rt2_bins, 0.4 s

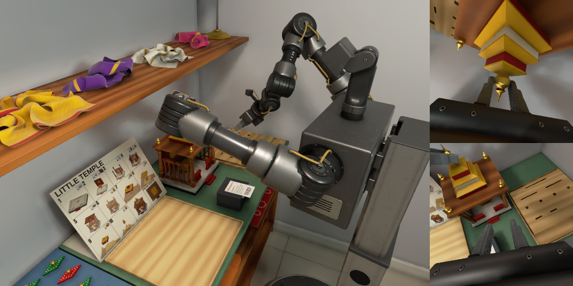R 487 -94 310, 64 -4 -77, -6 -100 0, 34. L 719 0 322, 53 -63 -57, 76 64 0, 29. Base. Camera -88 866 884, 51 -69 -51, -80 -60 0

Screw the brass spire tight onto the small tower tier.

0 128 128 128 128 128 128 176 128 128 128 128 129 68 200 128 128 128
